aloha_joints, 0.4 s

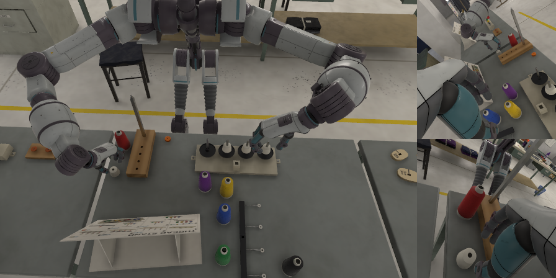R joints 104 55 -85 92 115 -97 -112, 625 -306 852, -1 0 -100, -86 50 1, 47, tips 22 25 153, 34 92 154, 9 91 155. L joints 111 63 -62 96 117 -86 -49, 684 316 1126, 1 0 -100, -8 100 0, 46, tips 21 -25 153, 34 -91 155, 9 -92 154. Torso joints 413. Base. Camera 1183 134 1850, -58 -2 -81, -5 100 0
[1.930, 1.094, -1.083, 1.677, 2.039, -1.507, -0.856, 0.39, 0.021, -0.025, 0.153, 0.034, -0.091, 0.155, 0.009, -0.092, 0.154, 1.809, 0.963, -1.487, 1.612, 2.014, -1.700, -1.960, 0.39, 0.022, 0.025, 0.153, 0.034, 0.092, 0.154, 0.009, 0.091, 0.155, 0.413, 0.000, 0.000, 0.000]

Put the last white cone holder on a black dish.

[1.932, 1.094, -1.083, 1.676, 2.040, -1.508, -0.857, 0.39, 0.021, -0.025, 0.153, 0.034, -0.091, 0.155, 0.009, -0.092, 0.154, 1.769, 0.965, -1.529, 1.584, 1.974, -1.646, -2.016, 0.39, 0.022, 0.025, 0.153, 0.034, 0.092, 0.154, 0.009, 0.091, 0.155, 0.412, 0.000, 0.000, 0.000]
